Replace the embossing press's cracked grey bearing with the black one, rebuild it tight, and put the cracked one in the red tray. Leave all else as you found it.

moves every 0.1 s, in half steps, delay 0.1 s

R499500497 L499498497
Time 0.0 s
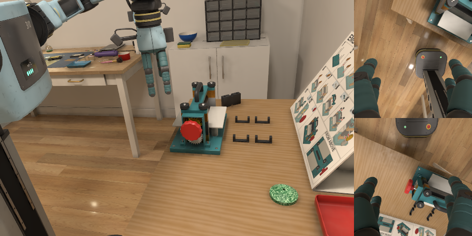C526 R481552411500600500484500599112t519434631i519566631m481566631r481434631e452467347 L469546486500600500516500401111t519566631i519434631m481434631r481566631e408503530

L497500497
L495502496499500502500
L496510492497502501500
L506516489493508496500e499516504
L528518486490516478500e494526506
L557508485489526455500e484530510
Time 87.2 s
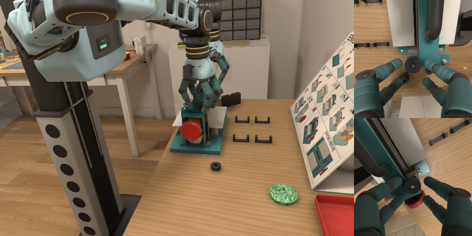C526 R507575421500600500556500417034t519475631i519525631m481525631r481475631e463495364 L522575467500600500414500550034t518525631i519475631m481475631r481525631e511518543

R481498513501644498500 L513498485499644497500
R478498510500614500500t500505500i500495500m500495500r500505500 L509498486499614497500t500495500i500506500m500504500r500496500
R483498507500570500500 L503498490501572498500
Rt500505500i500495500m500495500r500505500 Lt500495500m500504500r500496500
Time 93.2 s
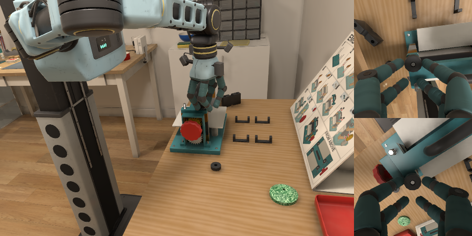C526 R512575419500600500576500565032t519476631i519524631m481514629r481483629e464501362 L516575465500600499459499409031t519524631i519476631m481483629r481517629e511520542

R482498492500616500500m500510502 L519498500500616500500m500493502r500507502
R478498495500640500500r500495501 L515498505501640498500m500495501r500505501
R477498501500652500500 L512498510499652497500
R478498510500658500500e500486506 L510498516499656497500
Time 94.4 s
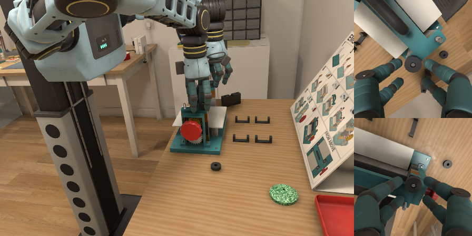C526 R505575423500600500496500400028t519478631i519523631m481522631r481478631e463493365 L524575465500600499461500592029t519522631i519477631m481478631r481523631e511519541

R493498502500520500500t500503500i500496500m500496500r500504500 Lt500496500i500504500m500504500r500496500
Rt500507498i500489497m500490498r500510498 Lt500493498i500512496m500511497r500489497
Rt500515494i500477491m500479492r500521492 Lt500484494i500525490m500523491r500476491
Rt500519491i500471485m500473487r500527487 Lt500481491i500530485m500528486r500472486
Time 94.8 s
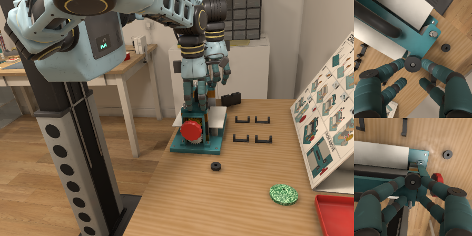C526 R505575423500600500487500401021t519481631i519519631m481513629r481487629e463492365 L524575465500600499469500595021t519518630i519481631m481488628r481512629e512519541

Rt500515494i500477489m500484492r500516492 Lt500484494i500525489m500517492r500483492
Rt500512496i500481493m500496499r500504499 Lt500487496i500520492m500506498r500494498
R499498497500482500500t500508498i500488496m500503502r500497502 L497498503500480500500t500492498i500514495m500499501r500501501
R498498493500450500500t500506499i500491497m500505502r500495502 L493498508500444500500t500494499i500511497m500497502r500504502
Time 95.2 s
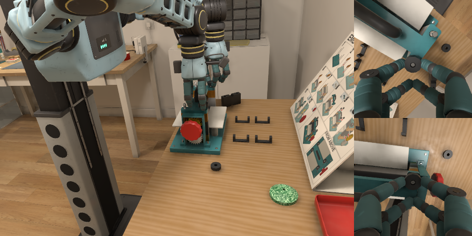C526 R505575423500600500489500401021t519482630i519519631m481507627r481494627e463492365 L524575465500600499467500594020t519518630i519482631m481494627r481506627e511519541

R500498487500414500500t500505500i500493498m500506503r500494503 L489498513500404500500t500495499i500508498m500495502r500506502
R501500484500386500500t500504499i500494498m500506502r500494502e492516485 L484498516500374500500t500496499i500506498m500494502r500506502e494496513
R505500483500370500500t500503499i500495499m500506502r500494502e494516486 L481498515500358500500t500497499i500505498m500494502r500506502
R508500482500364500500i500495499m500505501r500495501e495516488 L477498512502350501500i500505499m500494502r500505502
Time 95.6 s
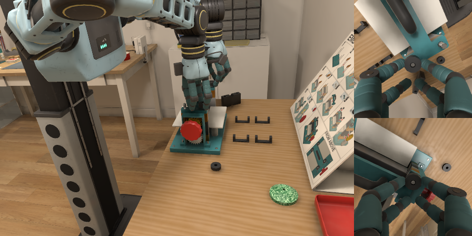C526 R505575421500600500541500409022t519481631i519520631m481513629r481487629e462495363 L523575467500600499420501560022t518519631i519480631m481488629r481512629e511519543

R511500485500366500500t500502499i500496499m500504501r500496501e499516491 L477498507501350503500t500498500i500504499r500504502
R512500487500374500500t500502500m500503501r500497501e500516494 L478500503499358502500i500505499
R511500491500398500500t500501500i500498499m500501500r500499500 L480500502499388502500t500499500i500503499m500500501r500501500
R508500496500436500500t500501500i500500501m500498500r500502500 L487500500500430500500t500499500i500500499m500502500r500498499
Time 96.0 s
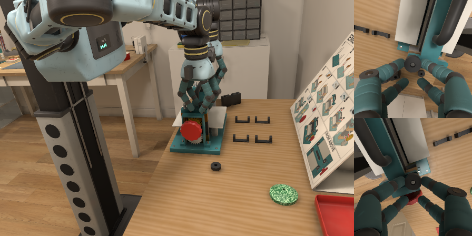C526 R507575418500600500590500457023t519481631i519520631m481517630r481484630e461497361 L519575468500600499401500486023t518519631i519480631m481485630r481516630e510519544

R503500499t500498500i500502500m500500499r500500499 L494500500500466500500t500502499i500498500m500500499r500500499
Rt500496500i500504500m500503500r500497500 Lt500504499i500496500m500497499r500503499
R499500504501516498500t500494499i500506499m500507500r500493500 L500498500500518500500t500506499i500494500m500492500r500507500
R498498512501550498500t500496500i500504500m500507501r500492501 L506498496500556500500t500505500i500496500m500492501r500508501
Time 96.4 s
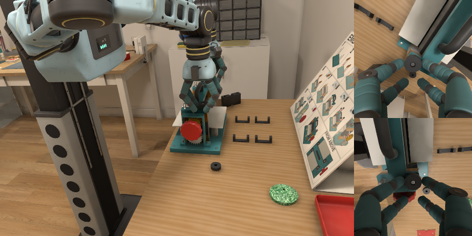C526 R508575418500600500595500467030t519477631i519523631m481518630r481482630e462497361 L519575468500600499404500474029t518523630i519477631m481483630r481517629e510519544

R496498518500586500500i500502500m500506501 L512498495500596500500i500498500m500493501r500507501
R496498520500614500500r500496501e511484518 L517498499501626498500t500501501r500505501
R495498517500630500500 L519500500499644497500m500497501r500503501
R496500513500636500500 L518500495499652497500
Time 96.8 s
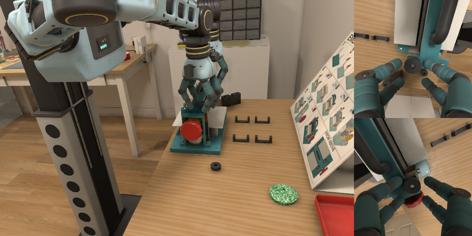C526 R508575421500600500564500423034t519475631i519526631m481524631r481476631e463496363 L521575467500600500406500533035t518526631i519475631m481476631r481524631e511519543

R490498512500634500500 L516498490500650500500
R482500511500626500500m500501500r500499500e501482509 L513498485500640500500
R478498510500600500500t500505500i500494500m500496500r500505500 L509498486500612500500t500494500i500505500m500505500r500495500
R483498507500562500500 L503498490501570498500
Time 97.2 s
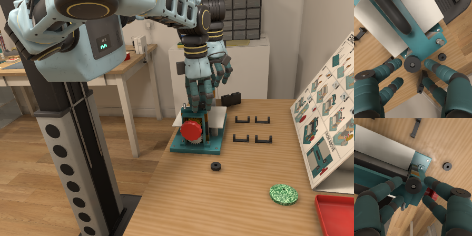C526 R506575423500600500500500400033t519476631i519525631m481524631r481476631e463493365 L524575466499600500456500590033t518525631i519475631m481476631r481524631e511519541

R489498503500530500500t500505500 Lt500494500i500505500m500505500r500495500
Rt500505500i500494500m500496500r500505500 Lt500495500i500505500m500505500r500495500
R497500497500482500500t500501499i500499499m500496500 L497500503500482500500t500497499i500503499m500503499r500497499
R499500491500444500500t500505498i500492497m500494498r500506498 L495500509500442500500t500492497i500511496m500510496r500490496
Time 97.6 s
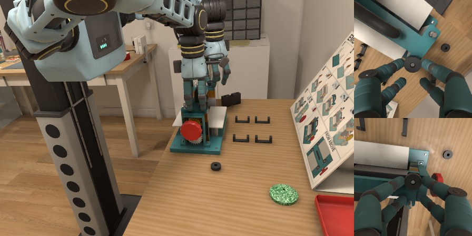C526 R505575423500600500489500401025t519480632i519521632m481519631r481482631e463492365 L524575465500600500467500595024t518519632i519479631m481482631r481518631e512518541

R500500485500402500500t500510496i500484494m500487495r500513495 L489500513500402500500t500488495i500519493m500517493r500484493
R502500480500370500500t500515495i500477491m500482492r500518492e492516485 L487500515500370500500t500486494i500521491m500518492r500483492
R507498479500352500500 L481498515500354500500t500486495i500522492r500487495e496500513
R512498481500346500500t499515495m500491496 L477498512499346502500m500507497e496498511
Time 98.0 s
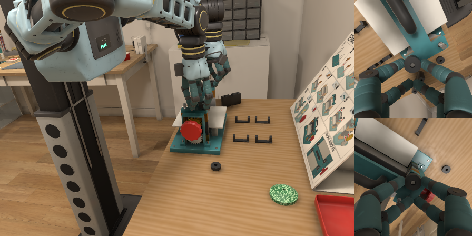C526 R505575420500600500548500412021t519481630i519519631m481506626r481494626e462495362 L523575467500600500419500559021t518518630i519481631m481494626r481506626e511519543

R516498484500342500500r500507497 L477498507499342502500e498498508
R518498489500340500500 L474498502499342502500i500522491e499500504
R521498494501340498500t500514495 L475498498500342500500
R521500498501340498500 L475498492500342500500
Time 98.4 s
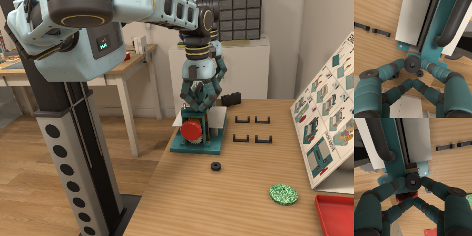C526 R508575418500600500598500481021t518482630i519519631m481506626r481494626e462497361 L519575468500600499403500476020t518518630i519481631m481494626r481506626e510519544

R520500502501346498500 L478500489500346500500
R518500508498356499500e515514511 L481500486499356502500
R514498509498386499500e513508511 L487500488499384502500
R508498507498428499500e510502509 L492500493499426502500
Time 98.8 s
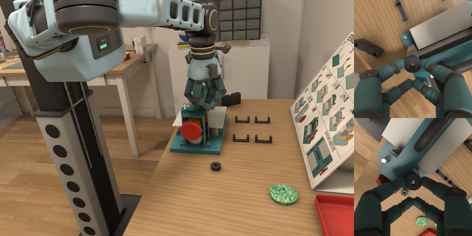C526 R512575419500600500582500557021t519482630i519519631m481507626r481495626e464500362 L516575466500600499449499414020t518518630i519481631m481494626r481506626e511520542

R503496503500464500500 L494496498
R499492502 L496492501
R499488502t500512496i500481493m500496499r500504498 L497486501
R497482501t500508498i500488496m500502501r500498501 L497482501i500521491r500494497
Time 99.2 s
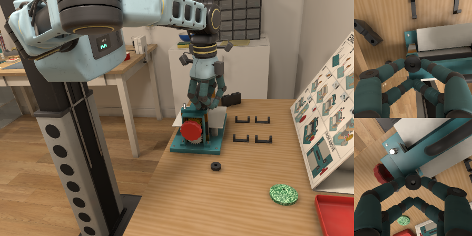C526 R512574419500600500572500569021t519482630i519519631m481507626r481494626e464500363 L516574465500600499464499407020t518518631i519481631m481494626r481506626e511520542

R497478501t500506499i500490497m500504502r500496502 L497478501
R497474501 L497476501
R497478501t500507498 L497478501
hold
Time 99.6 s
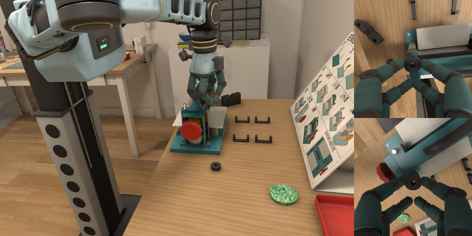C526 R512570419500600500572500569022t519481631i519519631m481510628r481491628e463499363 L516571465500600499464499407020t518518630i519481631m481494626r481506626e511518542

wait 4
L497498501
hold
R498500499
hold
hold
R497496501 L499496502
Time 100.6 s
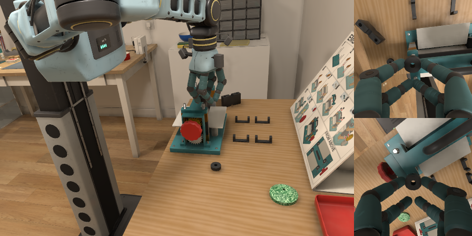C526 R512570419500600500572500569022t519481631i519519631m481510628r481491628e463499362 L516570465500600499463499407020t518518630i519481631m481494626r481506626e511518542

R500492500500504500500 L502492501500502500500
R513488494500518500500 L521484507500514500500
R528486484500540500500 L546480513500530500500
R549496472500568500500 L581488524501552498500
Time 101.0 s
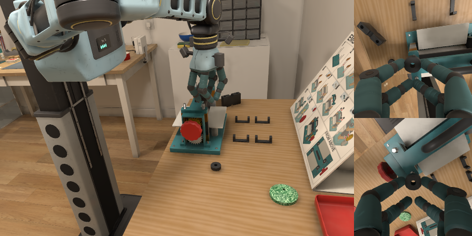C526 R514569418500600500578500563022t519481631i519519631m481510628r481491628e463498363 L519568466499600499458499409020t518518630i519481631m481494626r481506626e511517542

R566512464501590498500 L608502530501568498500
R579532458501604498500t500508497i499488496m500499499r500501499e526516523 L619526536501576498500
R581548457501608498500t500510497i499486496m500497499r500503499e531520529 L617550535500576500500
R572572460499598497500t500511496i499484494m500495498r500505498 L598580529501564498500
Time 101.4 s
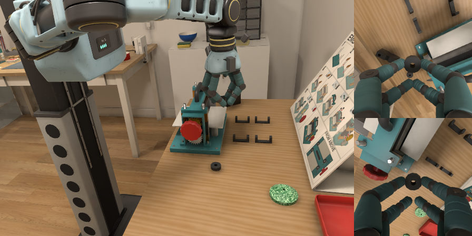C526 R526572412499600500599501516022t519481631i519519631m481510628r481492628e467500366 L536571471499600500427499432020t518518630i519481631m481494626r481506626e511518543

R559594466499584497500t500512496i499481493m500493497r500507497 L572604523501548498500
R541612475499558497500t500513495i499479491m500493496r500507496 L543620516501530498500
R524620485499536497500m500494497r500506497 L520624509
R511618493499518497500t500512496i499480492m500495498r500505498 L505620504t500488496r500494498
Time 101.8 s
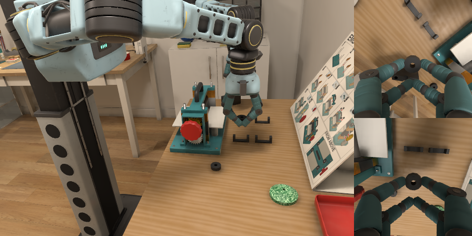C526 R534588407499600500597501477021t519482631i519519631m481507626r481494626e472508370 L546588474498600500414499449020t518518630i519481631m481494626r481506626e511525541

R501608498r500504498 L497612501
R498588499 L496592501
R496568501 L496570501
R498546499 L496544499i500520492m500506498r500495497
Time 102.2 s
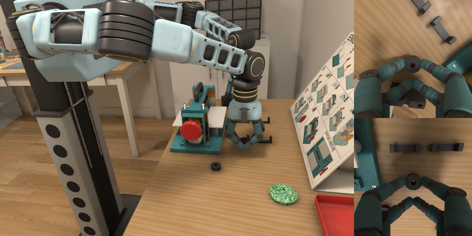C526 R535604407499600500597500474021t519482631i519519631m481507627r481494627e474516373 L546604474499600500414499450020t518518631i519481631m481494626r481506627e510531539

R498528499t500509497i500486495m500497499r500503499 L498528499t500491497i500515494m500504498r500496498
R497516501t500503499i500495498m500499499r500501499 L498514499t500497499i500505498m500501499r500499499
R497506501t500499500i500501500m500501500r500499500 Lt500501500i500499500m500499500r500501500
Rt500497500i500503500m500503500r500497500 Lt500503500i500497500m500497500r500503500
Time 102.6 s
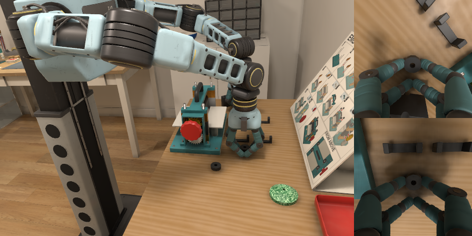C526 R535607407500600500597500474023t519481631i519521631m481507627r481493627e474518373 L546607474499600500414499450022t518519631i519480631m481493627r481507627e510533538

Rt500495500i500505500m500505500r500495500 Lt500505500i500495500m500495500r500505500
Rt500490500i500509500m500514503r500485503 Lt500510500i500490501m500486503r500515503
Ri500510500m500515503r500484503 Lt500510500i500488500m500484503r500516503
Rt500493500i500509499m500514503r500485503 Lt500509500i500488500m500486503r500515503
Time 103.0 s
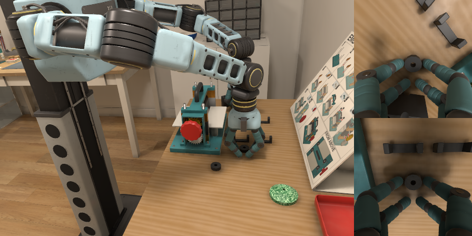C526 R535607407500600500597500474039t519473631i519527631m481518629r481483629e474519373 L546607474499600500414499450036t518528631i519475630m481483629r481518629e510533538

Rt499496500i500504500m500509502 Lt500503500i500489500m500491502r500509502
R498490499i500498500r500495501 Lt500498500m500495501r500505501
R498474499m500503501r500497501 Lt500498500i500502500m500501500r500499500
R498446499t500504501i500495501m500496501r500503501 Lt500493499i500514499m500509498r500490498
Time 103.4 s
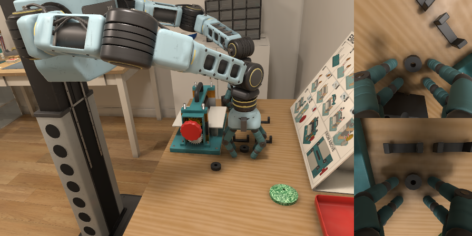C526 R534606407500600500597500474045t518469631i519530631m481526631r481474630e474518373 L546607474499600500414499450047t518530631i519466630m481475630r481526631e510533538

R497416501t500504500i500495500e493454489 Lt500488497i500523496m500517495r500482495
R497392501t500505500i500495500m500496500e491442489 Lt500486497i500524494m500518494r500481494
R497376503t500505500i500495500 Lt500503501i500496501m500491502r500509502
R491370510t500505500r500501500 Li500489503
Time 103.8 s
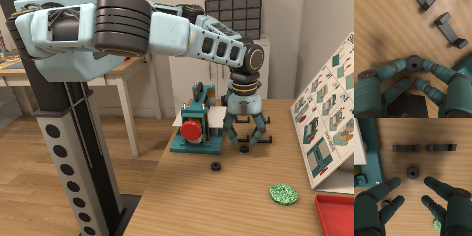C526 R535592407501600500597499474034t518474631i519524631m481522631r481477631e472509370 L546608474499600500414499450023t518522629i519482628m481489626r481511627e510533538

R480370523i500495499m500494499r500506499 Lt500508502i500487503
R467380544t500509497i500485495m500485495r500515495 Lt500506502
R453396563t500501500i500499500m500501500r500499500 Lt500502501i500493502
R440418582501498503500i500503501r500496501 Li500494501
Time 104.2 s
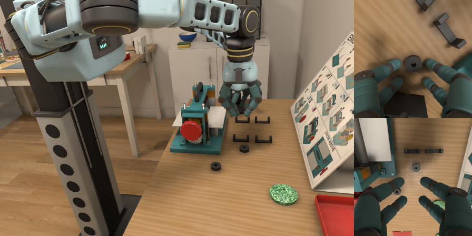C526 R531572413501600500597499474017t518481630i519515629m481514629r481486629e469500369 L546607474499600500414499450040t518529631i519472631m481474631r481527631e510533538

R432436594i500507502e500456521
R425450602
R424458606 Lt500499500
R422470605
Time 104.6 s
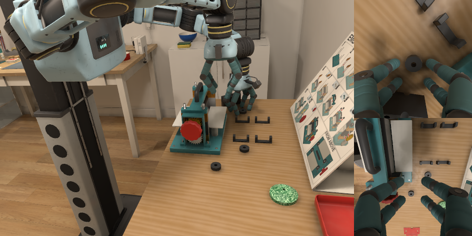C526 R520563428501600500597499475027t518478631i519522631m481522631r481478631e469493372 L546607474499600500414499450041t518529632i519471631m481473631r481527631e510533538

R425484602 Li500497501
R435502586 Lt501499499i500498501
R453520561
R472526535
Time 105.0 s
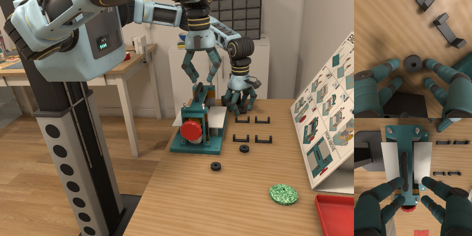C526 R510562442501600500597499475027t518478631i519522631m481522631r481478631e471491378 L546607474499600500414499450040t519527631i519471631m481473631r481527631e510533538

R486520517 Li500498501
Lt499500500
hold
Li500499500
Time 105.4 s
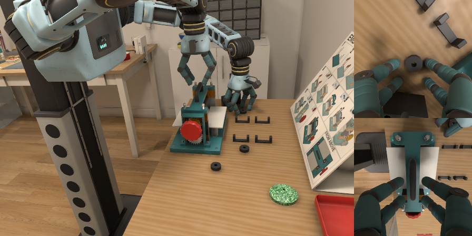C526 R508565444500600500597500475027t518478631i519522631m481522631r481478631e472491379 L546607474500600500414500450039t518527631i519472631m481473631r481527631e510533538

hold
R498502499
R499512502
R499526502
R499540502e510512509
R497546501
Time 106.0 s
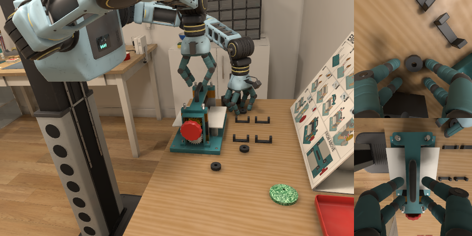C526 R508567445500600500597500475027t518478631i519522631m481522631r481478631e473493380 L546607474500600500414500450039t518527631i519472631m481473631r481527631e510533538

R497540501
R498532499
R498518499500500500500 Li500500501
hold
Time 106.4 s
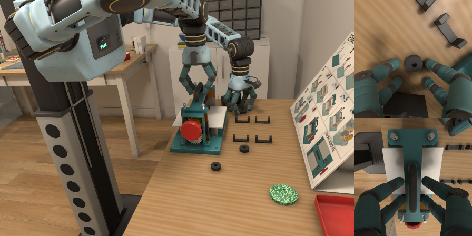C526 R508574445500600500597500475027t518478631i519522631m481522631r481478631e474495380 L547607474500600500414500450039t518527631i519472631m481473631r481527631e510533538

hold
Rt500505500i500496500m500496500r500505500
hold
Rt500505500i500496500m500495500r500505500
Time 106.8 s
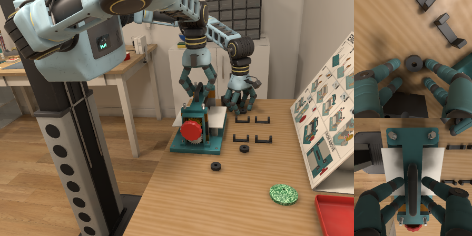C526 R508574445500600500597500475024t518480631i519520631m481521631r481480631e474495380 L547607474500600500414500450039t518527631i519472631m481473631r481527631e510533538

Rt500505500i500496500m500496500r500505500
Rt500505500i500496500m500496500r500505500
Rt500505500i500496500m500496500r500505500
Rt500504500i500496500m500496500r500505500 Li500500499
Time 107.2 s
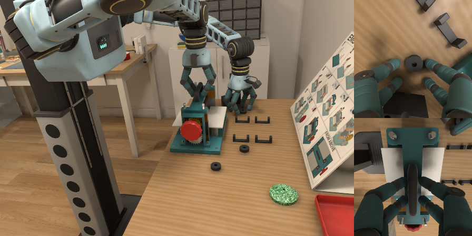C526 R508574445500600500597500475013t518487631i519516631m481516631r481486631e474495380 L547607474500600500414500450039t518527631i519472632m481473631r481527631e510533538

Ri500496500m500496500
Rt501500500i500498500m500498500r500501500
Rt500505498i500493497m500493497r500508497
Rt500501500i500498500m500498500r500501500 Lm500499500
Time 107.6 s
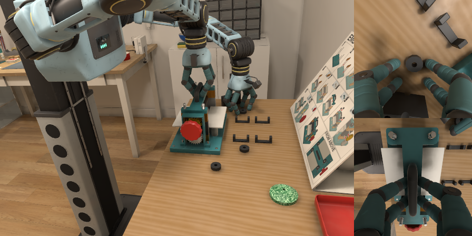C526 R508574445500600500597500475007t519489631i519512631m481512631r481489631e474495380 L547607474499600500414500450039t518527631i519472631m481473631r481527631e510533538

Rt500505498i500493498m500493498r500508497 Lr500501500
R498496499t500508496i500489495m500489495r500513494 Li500501501
R498486499i500488494m500488494 Lm500499501
R498470499t500505498i500492496m500492496r500509495
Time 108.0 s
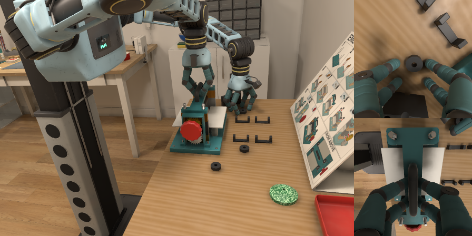C526 R508574445500600500597500475000t518494629i519507629m481508629r481494630e474495380 L547607474499600500414500450039t518527631i519472631m481473631r481527631e510533538

R497452501t500503499i500495498m500494498r500506497
R497440501i500495498
R498434499
R500434494500502500500t500502499i500495498m500495498
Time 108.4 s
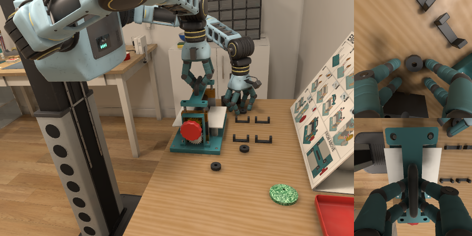C526 R508567445500600500597500475000t518494629i519507629m481507629r481494629e473492379 L547607474500600500414500450039t518527631i519472631m481472631r481528631e510533538

R499442464500510500500i500496498m500496498r500505498 Li500501500
R497456430500520500500t500501500i500497499r500504499 Lm500500499
R498476394500530500500m500497499r500503499e449490431
R497494373499536502500
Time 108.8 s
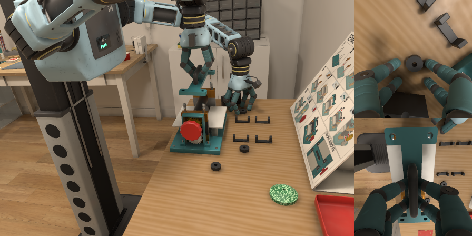C526 R508559438500600500595500469000t518493629i519507629m481508629r481494630e467489372 L547607474500600500414500450038t518527631i519473631m481473631r481528631e510533538

R496506362499538502500i500498499m500498499
R495512358497540501500t500501500i500499500m500499499r500502499
R495516358497540501500t500499500i500501500r500501500
R495516358497542501500m500501500r500499500e428520435
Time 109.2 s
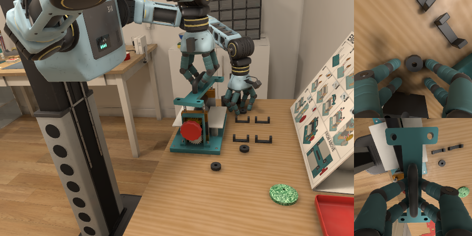C526 R508559417500600501587500450000t518493630i519508630m481508630r481494630e456491359 L547607474500600500414500450039t518527631i519472631m481473630r481528631e510533538

R495516358498542499500t500499500i500501500r500498500e428522441
R495516358498542499500r500499500e430524448
R495518358497540501500t500503499i500495498m500495498r500504498e433528453
R497520358497540501500t500506498i500491496m500491496r500510496e441528462 Lm500500501
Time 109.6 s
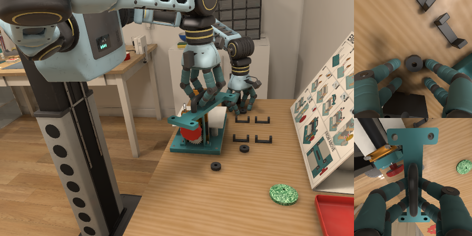C526 R508562394500600501573501432001t518492630i519509630m481510630r481492630e444495350 L547607474500600500414500449039t518527631i519472631m481473630r481528631e510533538

R498532363497540501500t500506497i500490495m500490495r500511495e449530469
R497550371498536499500t500505498i500492497m500492497r500508497e458534474
R496578394498530499500t500503499i500495498m500494498r500505498
R496602419498524499500t500502499m500495498r500504498e492548487
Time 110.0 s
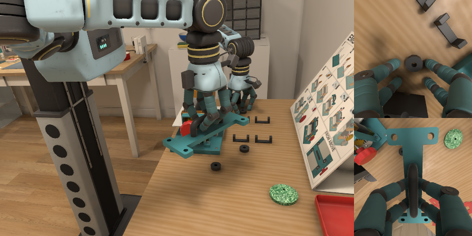C526 R508568373500600501557501418000t518494629i519507629m481507629r481494629e437501345 L546607474500600500414500449039t518527631i519472631m481472631r481528631e510533538

R497618451i500496498m500496498r500504498e508548494 Li500502500
R498622474t500501499i500498499m500498499r500502499e519548500 Le501496496
R497618491i500499499r500502499
R496610499t500501500i500498499
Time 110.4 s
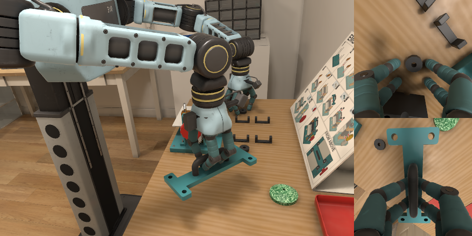C526 R508586364499600501550501413000t518493629i519507629m481508629r481494630e438508344 L546607474500600500414500449039t518527631i519472631m481472631r481528631e510532538

R496590501t500503499i500495498m500495498r500505498
R497568503498500499500t500504498i500493497m500493497r500507497e516538503 Lm500500499
R497546501t500504498e511528504
R499530502t500503499i500495498m500495498r500505498
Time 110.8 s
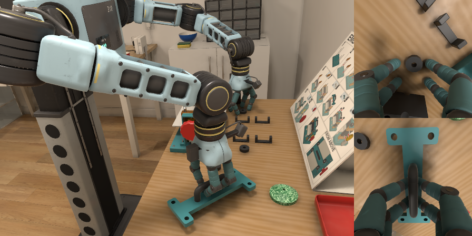C526 R507601364499600500550501413000t518494629i519507629m481507629r481494630e441513345 L547607474500600500414500450039t518527631i519472631m481473631r481528631e510532538

Rt500501500i500499499m500499499r500501499
Rt500498500i500502500m500501500r500498500 Lm500500501
Rt500496500i500504500m500504500r500496500
Rt500494500i500505500m500505500r500495500
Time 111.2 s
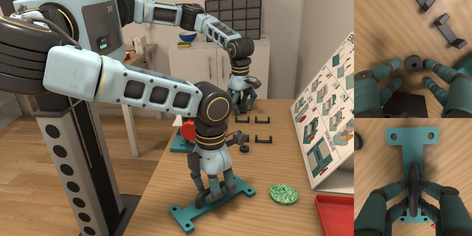C526 R507604364499600500550501413000t518492629i519508629m481509629r481493630e442514345 L547607474500600500414500450039t518527631i519472631m481472631r481528631e510532538

R497498501t500487501i500513501m500514501r500486500
Ri500511502m500511501r500488501
Rm500508501
Ri500504501
